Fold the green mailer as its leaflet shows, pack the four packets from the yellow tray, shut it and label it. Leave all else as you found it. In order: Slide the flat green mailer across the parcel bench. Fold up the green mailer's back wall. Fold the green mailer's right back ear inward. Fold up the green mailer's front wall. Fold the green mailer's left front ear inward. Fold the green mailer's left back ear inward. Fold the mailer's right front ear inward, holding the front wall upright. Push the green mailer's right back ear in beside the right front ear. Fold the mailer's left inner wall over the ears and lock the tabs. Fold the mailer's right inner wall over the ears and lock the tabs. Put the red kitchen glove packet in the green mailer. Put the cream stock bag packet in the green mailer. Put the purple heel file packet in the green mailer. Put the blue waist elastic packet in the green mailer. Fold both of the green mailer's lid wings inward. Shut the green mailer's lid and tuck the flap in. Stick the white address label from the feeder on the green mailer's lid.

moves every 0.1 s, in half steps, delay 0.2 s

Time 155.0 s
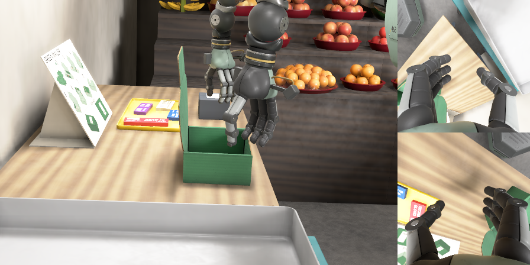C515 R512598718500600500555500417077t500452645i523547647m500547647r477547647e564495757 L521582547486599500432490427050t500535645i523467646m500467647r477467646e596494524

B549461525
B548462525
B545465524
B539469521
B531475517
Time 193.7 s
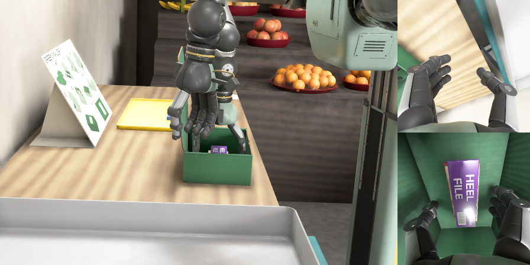C515 R516622642500600500600500498111t500436645i523565647m500564647r477564647e507514706 L496582556486599498443490419050t500535645i523467646m500467647r477467646e575493541

Rt500495500
Rm500501500
hold
R502474503
R504428502e499454511
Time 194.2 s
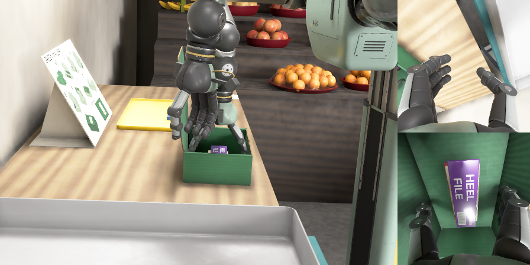C515 R516622642500600500600500498126t500425645i523573647m500573647r477573647e507514706 L496582556486599498443490419050t500535645i523467646m500467647r477467646e575493541

R513400513500504500500e500432520
R523400533498512501500
R536426563498522501500i500501500e496440556
R547466596498534501500e494456571
R536494621498540501500e490482594
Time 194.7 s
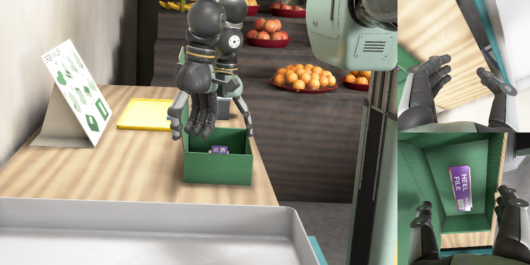C515 R521601649499600499599501490126t500425645i523573647m500573647r477573647e506498715 L496582556486599498443490418050t500535645i523467646m500467647r477467646e575493541

R511502631497542502500e491500616
R485502636497542502500e499504638
R468500634497542502500e512506645
R458500629497542502500e526506647
R452500627497542502500e541510650
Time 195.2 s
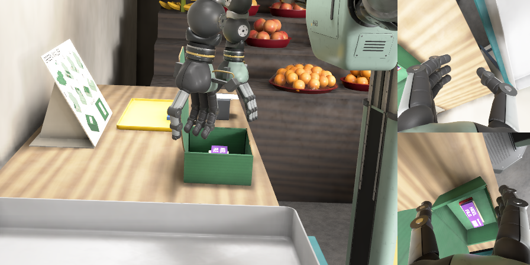C515 R522600683496600497588502453126t500425645i523573647m500573647r477573647e506496748 L496582556486599498443490419050t500535645i523467646m500467647r477467646e575493541

R448500625497542502500e555514645
R443500626497542502500e567518638
R444500623496542501500e578526629
R442502621494544502500e584536614
R444502623494546502500e585534593
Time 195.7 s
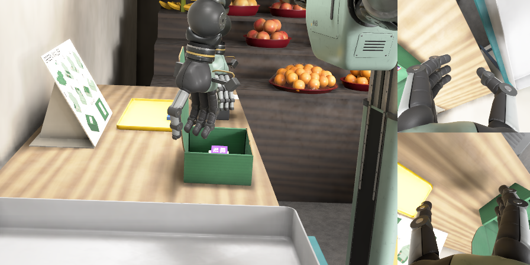C515 R508601716493600495563501422126t500425645i523573647m500573647r477573647e523501786 L496582556486599498443490419050t500535645i523467646m500467647r477467646e575494541

R442500624494546502500
R445498621494544502500
R446498623494544502500
R452500624494544502500
R454500627494546502500
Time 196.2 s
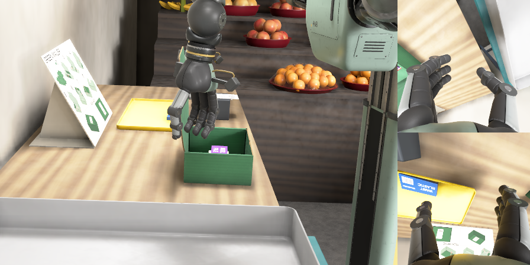C515 R491601753489599492522495402126t500425645i523573647m500573647r477573647e546510808 L496581556486599498443490419050t500535645i523467646m500467647r477467646e575494542

R461518609499540493500e511500504
R470548579511530479500e443486469
R476550547516518478500e423486456
R490528516510508487500
hold
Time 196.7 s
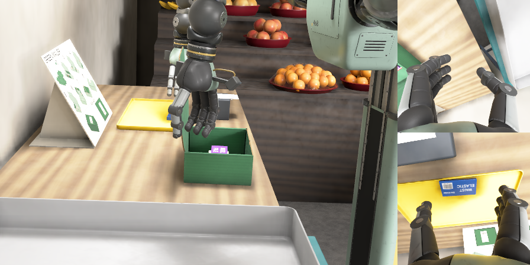C515 R483610776500600499493499400126t500425645i523573647m500573647r477573647e545511807 L495582556487599498443490419050t500535645i523467646m500467647r477467646e575493542

hold
hold
hold
hold
R500500497
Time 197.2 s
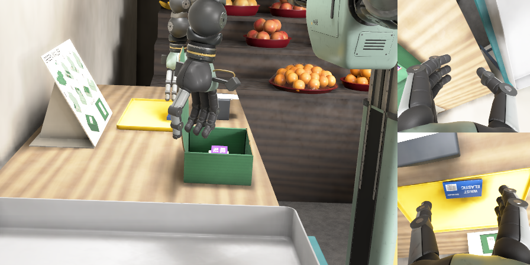C515 R483610776500600500493500400126t500425645i523573647m500573647r477573647e544511806 L496581557486599498443490419050t500535645i523467646m500467647r477467646e575493541

hold
hold
hold
hold
R496532501t500501500i500499500m500499500r500499500
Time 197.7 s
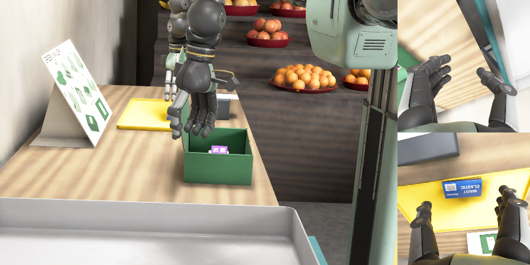C515 R483610775500600500493500400126t500425645i523573647m500573647r477573647e544511806 L496581557486599498443490419050t500535645i523467646m500467647r477467646e575493541

R491564505t500503501r500498501
R492566506t500501500r500499500
R496550501t500501500m500499500r500499500
R500540500t500499499m500501500r500501500
R503534500m500501500
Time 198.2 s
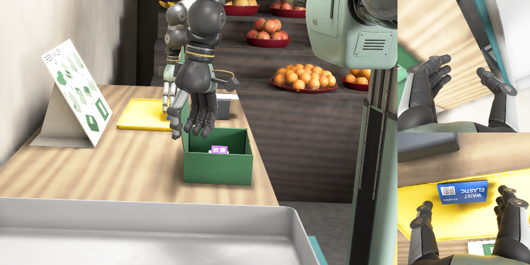C515 R481623776500600500493500400126t500427646i523572647m500572647r477571647e539514804 L495582557487599498443490419050t500535645i523467646m500467647r477467646e575493541

R503520500r500501500
hold
hold
R502498499
Rt500502500i500499500m500499500r500499500
Rt500505500i500496500m500495500r500496500
